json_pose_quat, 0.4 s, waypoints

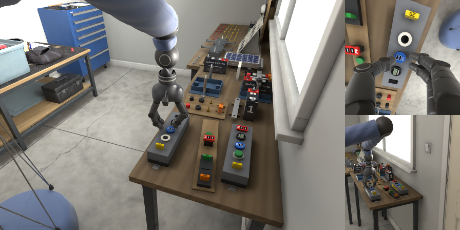R 558 -626 95, 2 0 -100, -53 85 -1, 33, tips 0 -28 177, 15 26 178, -15 28 178. Base. Camera 59 -1063 585, 63 53 -56, 64 -77 0
{"arm": {"position": [0.558, -0.626, 0.095], "rotation": [0.007, -0.274, 0.962, -0.002], "gripper": 0.033, "thumb": [0.000, -0.028, 0.177], "index": [0.015, 0.026, 0.178], "middle": [-0.015, 0.028, 0.178]}, "base": [0.000, 0.000, 0.000]}

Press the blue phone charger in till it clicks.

{"arm": {"position": [0.547, -0.606, 0.088], "rotation": [0.009, -0.277, 0.961, -0.003], "gripper": 0.036, "thumb": [0.000, -0.030, 0.177], "index": [0.015, 0.028, 0.178]}, "base": [0.000, 0.000, -0.001]}
